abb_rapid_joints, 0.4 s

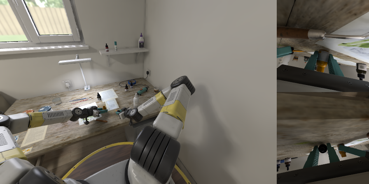R joints 57 73 43 128 -16 -44 -64, 639 -151 18, 82 31 -49, -35 94 0, 27. L joints 40 82 52 99 -37 -1 -55, 715 -39 20, 47 -73 -50, 84 54 0, 32. Camera -53 -36 663, 77 -34 -54, -40 -92 0
T_ROB_R: MoveAbsJ [57.4,73.0,43.4,127.5,-16.1,-43.8,-64.1], vmax, fine, tool0;
T_ROB_R: g_MoveTo 27.0;
T_ROB_L: MoveAbsJ [39.8,81.6,52.2,98.8,-37.2,-1.4,-54.5], vmax, fine, tool0;
T_ROB_L: g_MoveTo 31.9;

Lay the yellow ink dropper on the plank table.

T_ROB_R: MoveAbsJ [57.4,73.0,43.3,127.3,-15.9,-43.2,-63.9], vmax, fine, tool0;
T_ROB_R: g_MoveTo 41.0;
T_ROB_L: g_MoveTo 54.9;
